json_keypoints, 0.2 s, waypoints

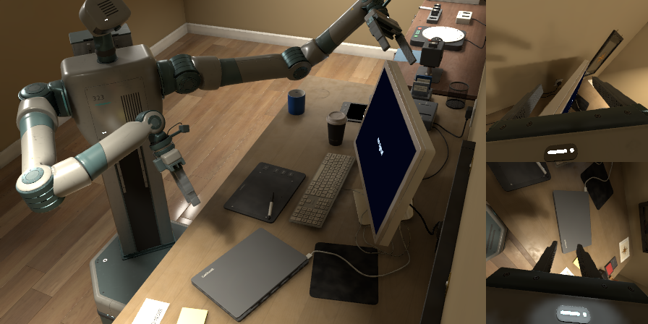R 503 136 228, 40 27 -87, 89 11 44, 50. L 380 886 492, 93 -12 -34, 9 -83 55, 128. Camera 1663 -55 1199, -77 24 -59, 33 94 -6
{"right": {"points": [455.0, 103.6, 332.7, 472.5, 132.2, 212.3, 534.5, 139.7, 243.3]}, "left": {"points": [268.5, 901.0, 532.3, 386.9, 824.4, 532.2, 374.0, 947.7, 451.3]}}

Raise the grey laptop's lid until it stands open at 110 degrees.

{"right": {"points": [426.2, 140.8, 255.9, 470.5, 167.3, 142.1, 522.5, 180.1, 186.7]}, "left": {"points": [246.0, 847.7, 568.5, 365.1, 772.3, 568.0, 351.3, 896.2, 488.2]}}
